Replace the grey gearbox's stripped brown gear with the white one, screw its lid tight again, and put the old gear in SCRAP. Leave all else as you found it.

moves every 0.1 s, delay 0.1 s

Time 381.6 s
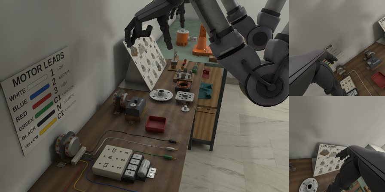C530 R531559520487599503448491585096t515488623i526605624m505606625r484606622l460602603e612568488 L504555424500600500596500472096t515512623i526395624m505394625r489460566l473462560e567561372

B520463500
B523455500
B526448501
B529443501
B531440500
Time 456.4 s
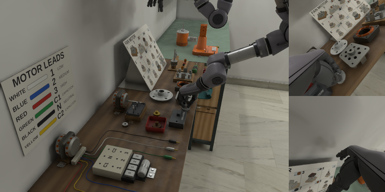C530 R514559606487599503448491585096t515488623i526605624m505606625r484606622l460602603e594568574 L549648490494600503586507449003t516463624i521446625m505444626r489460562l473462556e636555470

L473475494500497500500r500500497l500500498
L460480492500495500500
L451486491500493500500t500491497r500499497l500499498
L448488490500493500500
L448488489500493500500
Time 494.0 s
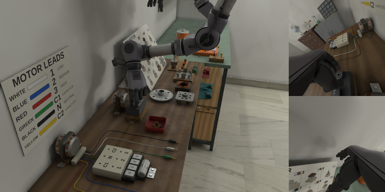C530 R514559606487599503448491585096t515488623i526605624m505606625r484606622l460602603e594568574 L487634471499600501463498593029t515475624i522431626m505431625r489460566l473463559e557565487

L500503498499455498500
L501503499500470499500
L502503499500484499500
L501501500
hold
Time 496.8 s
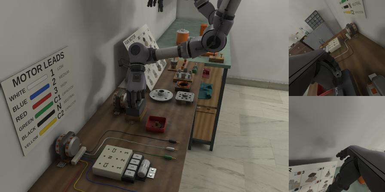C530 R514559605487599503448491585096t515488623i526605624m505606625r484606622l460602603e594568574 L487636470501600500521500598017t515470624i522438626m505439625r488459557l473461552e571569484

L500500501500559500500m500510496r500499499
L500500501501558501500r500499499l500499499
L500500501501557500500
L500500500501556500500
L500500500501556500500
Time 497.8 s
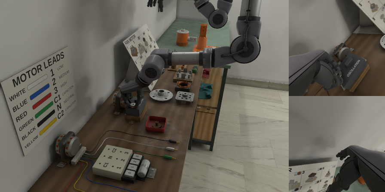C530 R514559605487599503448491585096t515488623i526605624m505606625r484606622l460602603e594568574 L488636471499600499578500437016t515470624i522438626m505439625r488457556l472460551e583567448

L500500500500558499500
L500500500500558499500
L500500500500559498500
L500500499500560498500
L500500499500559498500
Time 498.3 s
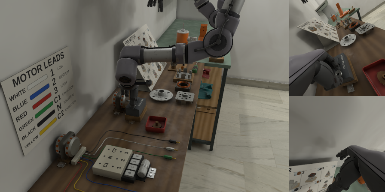C530 R514559605487599503448491585096t515488623i526605624m505606625r484606622l460602603e595568574 L488636470498600500474499403016t516470624i522438626m505440625r488457556l472460551e551560453

L500500499499558498500t501478492m500508496
L500500500498557498500
L500499500498550499500
L500499500499541499500
L500499500499524499500t500479493
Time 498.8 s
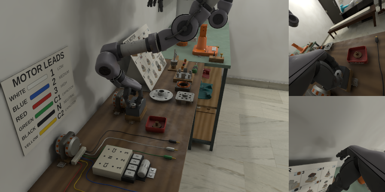C530 R514559606487599503448491585096t515488623i526605624m505606625r484606622l460602603e595568574 L487636470498600501409499459016t516469624i522437626m505439625r488457556l472460551e535554470

L500499500498510499500
L500499500498502499500
hold
hold
Lt501482494i499513496m500508497
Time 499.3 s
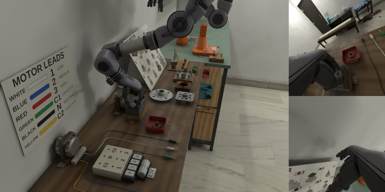C530 R514559605487599503448491585096t515488623i526605624m505606625r484606622l460602603e594568574 L488636470500600500402500480017t514470624i522437626m505439625r488457556l472460551e532552475

L500499500500499500500t500492498i500505499m500503499
L500498500500497500500t501500500i500499500m500499500
L499497500500493500500t500501500
L499495500500483500500i500499500
L500494499500471500500t500500499i500499500m500499500
L501496499500458500500t500502500i500498500m500498500
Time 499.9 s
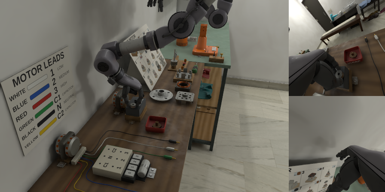C530 R514559606487599503448491585096t515488623i526605624m505606625r484606622l460602603e594568574 L487635471499600500405500468020t515472624i522435626m505437625r488457556l472460551e534553472

L500498499500448500500t500504500i500495499m500495500r500501502l500501502
L501500499501444500500i500496499r500501505l501502505
L501500499501443500500r500501505l501503506
L502500500501443500500m500498500r500501505l500502505
L501500501501443501500i500501500m500499500r500501505l500500504
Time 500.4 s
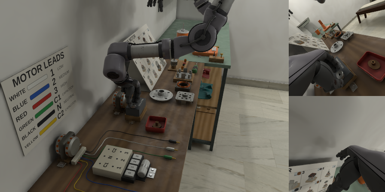C530 R514559605487599503448491585096t515488623i526605624m505606625r484606622l460602603e594568574 L487634470500600499466499406028t514475624i522431625m505432625r488458560l473462555e551560453

L501501501501442501500r500501505l500500503
L501501501501442501500
L501500501501443501500
L501500501501442501500
L500500501500443501500
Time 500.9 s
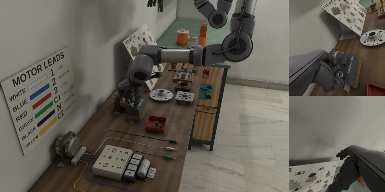C530 R514559605487599503448491585096t515488623i526605624m505606625r484606622l460602603e594568574 L488634470501600499562498422029t514475624i522432625m505431625r489460566l473463559e578565444

L499500501499443501500
L500500502499443501500
L500500501499443501500
L500500501499444501500
L499500501498444501500
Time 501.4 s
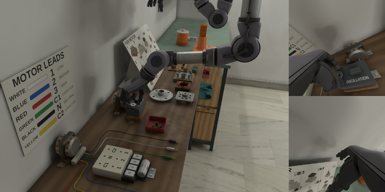C530 R514559606487599503448491585096t515488623i526605624m505606625r484606622l460602603e594568574 L488634470502600501599498513029t514475624i522432625m505431625r489460566l473463559e590570464

L499500501498444501500
L499500501498443500500
L499500500499442500500
L499499500499443500500
L499499499499443499500
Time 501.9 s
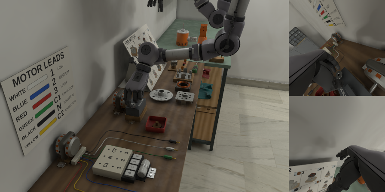C530 R514559606487599503448491585096t515488623i526605624m505606625r484606622l460602603e594568574 L487634471500600501542499591029t514475624i522432625m505431625r489460566l473463559e578570482

L499499500499442499500
L499501500499443499500
L501503499499445499500
L501504498500457499500
L501504499500469499500
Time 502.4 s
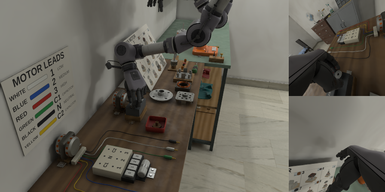C530 R514559606487599503448491585096t515488623i526605624m505606625r484606622l460602603e594568574 L487635471499600500446499584029t514475624i522432625m505431625r489460566l473463559e551562487

L501502500500483498500
L501500500
hold
hold
Lt501499500i500501500m500502500
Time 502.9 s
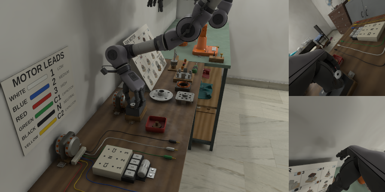C530 R514559606487599503448491585096t515488623i526605624m505606625r484606622l460602603e594568574 L487636470500600500424500565029t514475624i522432625m505431625r489460566l473463559e543558486

Lt501496500i500504500m500505500
hold
Lt500496500i500504500m500505500
Lt500497500i500504500m500505500
Lt500501500i500504500m500505500
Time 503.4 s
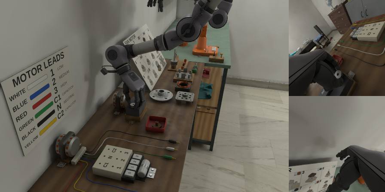C530 R514559606487599503448491585096t515488623i526605624m505606625r484606622l460602603e594568574 L487636470501600500424500565020t515472624i522436625m505437626r489460566l473463559e543558486

Li500504500m500500499
Lt500492498i500503499m500504498
Lt501482495i500505498m500507497r500500497l500500498
Lt502480494i499508497m500510496
L500500501500501500500t501486496i499507498m500508497r500500497l500500497
L500500500500508500500t501486496i499508497r500500497
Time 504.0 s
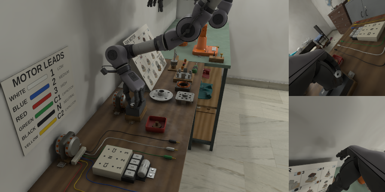C530 R514559606487599503448491585096t515488623i526605624m505606625r484606622l460602603e594568574 L487636470501600500424500565017t515470624i522438625m505438625r489460563l473463558e543558486

L500500500500517501500l500500498
L500501500500534501500r500500497l500500498
L499501501500549500500
L500500501500557500500t502484495i499508498m500509496r500499497l500500498
L500500501500558500500t502481494i499509497m500510495l500499498
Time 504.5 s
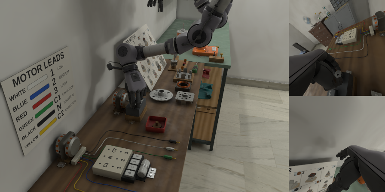C530 R514559605487599503448491585096t515488623i526605624m505606625r484606622l460602603e594568574 L487636470501600501480499598017t515470624i522438625m505439625r488459559l473463554e560566487

L500501501500558501500t502479493i499511497m500512495r500499498l500499498
L500501501500557501500m500511495r500499498l500499498
L500500501500558501500
L500501501500558501500r500499499l500499499
L500501500501558501500
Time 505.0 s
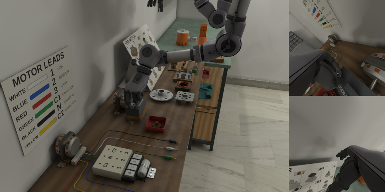C530 R514559605487599503448491585096t515488623i526605624m505606625r484606622l460602603e594568574 L487636470501600500567500574016t515470624i522438625m505439625r488458556l473461552e581571480

L500501500501558500500
L500501500501556500500
L500500500501555500500l500499499
L500501500501556500500
L500501500501555500500
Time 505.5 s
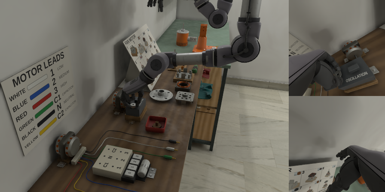C530 R514559606487599503448491585096t515488623i526605624m505606625r484606622l460602603e594568574 L487636471501600499598499481016t515470624i522439625m505439625r488457556l472460551e590570460

L500501500501556500500
L500501500501558499500
L500500499501558499500
L500500499501558499500
L500501499501557499500
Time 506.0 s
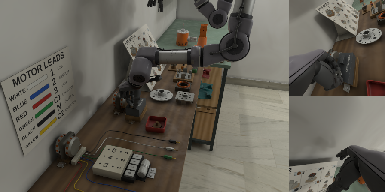C530 R514559606487599503448491585096t515488623i526605624m505606625r484606622l460602603e594568574 L488636471499600498535499406016t515470624i522439625m505439625r488457556l472460550e573564444

L500501499501557498500
L499500499500558498500
L499500500500558498500
L500500500500558499500
L500501500499559499500
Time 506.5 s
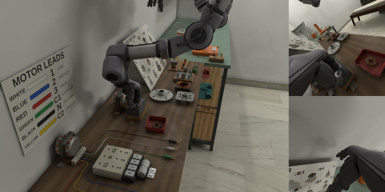C530 R514559605487599503448491585096t515488623i526605624m505606625r484606622l460602603e594568574 L487636470498600501438500422016t516469624i522438625m505439625r488457556l472460550e546559457

L500500500499550499500
L500500500499540499500
L500500500499524499500
hold
hold
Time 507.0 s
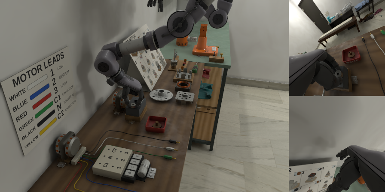C530 R514559606487599503448491585096t515488623i526605624m505606625r484606622l460602603e594568574 L487636470500600501402500479016t516469624i522438625m505439625r488457556l472460550e532552475

L500500500499500500500t500483494i499510496m500509496
Lt500493498i500504499m500504499
L500498500500497500500t500501500i500499500m500499500
L499497500500493500500
L499495500500482500500i500499500
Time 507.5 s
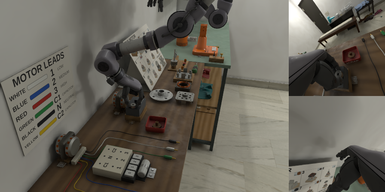C530 R514559605487599503448491585096t515488623i526605624m505606625r484606622l460602603e594568574 L488636470500600500403500475020t515471624i522436625m505437625r488457556l472460550e533552474

L499494500500471500500t501500500i500499500m500499500
L500496499500458500500t500502500i500499500m500498500
L500499499500449500500t500504500i500497500m500496500
L501500499501444500500t500503500i500496500
L502500500501442500500t500501500i500498500
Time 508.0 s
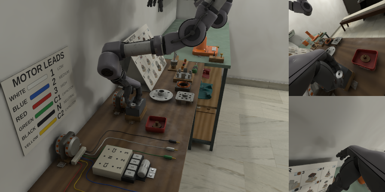C530 R514559605487599503448491585096t515488623i526605624m505606625r484606622l460602603e594568574 L487634470499600499447499415026t516474624i522432626m505434625r488457556l472460550e546559457

L502500501501443500500i500499500m500498500r500501502l500501502
L501500501501442501500t499500500r500501505l501502505
L501500501501443501500t499501500r500501505l501502507
L501500501501443501500r500501506
L500501501501444501500r500501505l500500504
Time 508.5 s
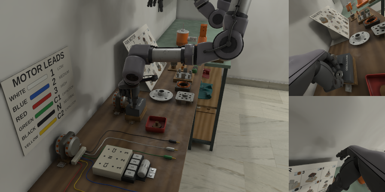C530 R514559605487599503448491585096t515488623i526605624m505606625r484606622l460602603e594568574 L488634470501600499535498406028t515474624i522432626m505432625r488459561l473462556e568563444

L500501501500443502500r500501504l500500502
L500500501500443502500
L500500501500443502500l500500501
L499500501499443501500r500500501
L500500502499442501500
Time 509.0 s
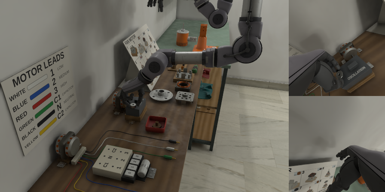C530 R514559605487599503448491585096t515488623i526605624m505606625r484606622l460602603e594568574 L488634470501600500598499481028t515475624i522432626m505432625r489460565l473462559e588568454

L500500502499443501500
L499500501499442500500
L498499500499444500500
L498499500498443500500
L500500500498442500500
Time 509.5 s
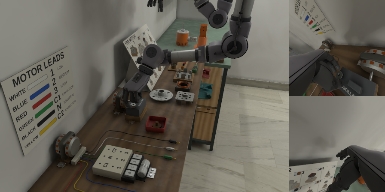C530 R514559606487599503448491585096t515488623i526605624m505606625r484606622l460602603e594568574 L487634470501600502568498573028t515475624i522432626m505432625r489460566l473462559e586571476

L499500501499442500500
L499499500499444499500
L499499500499443499500
L499501500499442499500
L500503499499445499500
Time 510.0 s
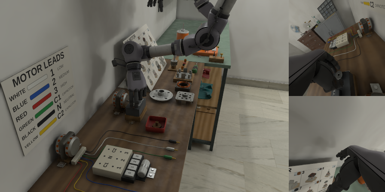C530 R514559606487599503448491585096t515488623i526605624m505606625r484606622l460602603e595568574 L487634471499600501472499596028t515475624i522432626m505432625r489460566l473462559e562566486

L501504498500456498500
L502504499500469498500
L501502500500484499500
hold
hold
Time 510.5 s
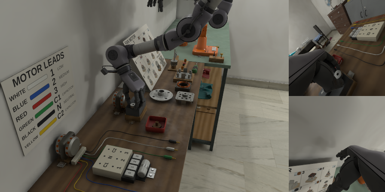C530 R514559606487599503448491585096t515488623i526605624m505606625r484606622l460602603e594568574 L487636470500600500424500565028t515475624i522432626m505432625r489460566l473462559e543558486

hold
Li500503500m500502500
Lt500496501i499506500m500505500
hold
Lt500496500i499506500m500505500
Lt500494500i500502500m500505500
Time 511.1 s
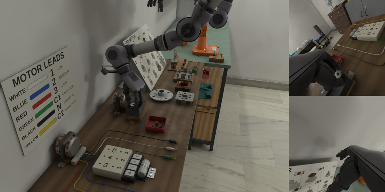C530 R514559605487599503448491585096t515488623i526605624m505606625r484606622l460602603e594568574 L487636470500600500424500565020t515472625i522436626m505437625r489460566l473462559e543558486

Lt500499499i500501499m500505500
Lt501491498i499506498m500503499r500500499l500500499
Lt502483494i499511496m500507496r500500497l500500497
L500500500500501500500t502482495i499511497
L500500500500507500500r500500497
L500500500500517500500t502484495r500500497l500500498
L500500500500534500500l500500498
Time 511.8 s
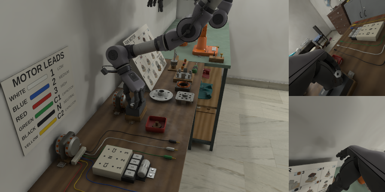C530 R514559606487599503448491585096t515488623i526605624m505606625r484606622l460602603e594568574 L487636470500600500426500568017t515470624i522437626m505438625r489460563l473462557e544559486

L500500500500549500500r500500497l500500498
L500500500500556500500r500500497l500500498
L500500500500558501500t502481494i499512496m500507497l500499498
L500500500500558501500t502479493i499513496m500508496r500499497l500499498
L500500500500557501500t502477492m500509496l500499498
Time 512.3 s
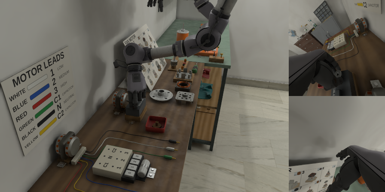C530 R514559606487599503448491585096t515488623i526605624m505606625r484606622l460602603e594568574 L487636470501600501501499600017t515470624i522437626m505439625r489460559l473462554e566568486

L500500500500558501500t502478492i499514495l500499498
L500500500500558501500r500499499
L500501500500558500500l500499499
L500501500501557500500
L500500500501558500500
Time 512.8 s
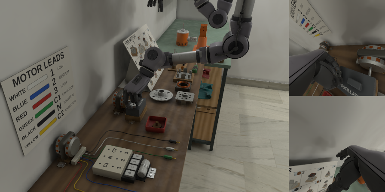C530 R514559606487599503448491585096t515488623i526605624m505606625r484606622l460602603e594568574 L487636470501600499586500551016t515470624i522438625m505439625r488458556l472460551e587571473

L500500500501556500500
L500501500501555500500
L500501500502555500500
L500501500502556499500
L500501500501557499500
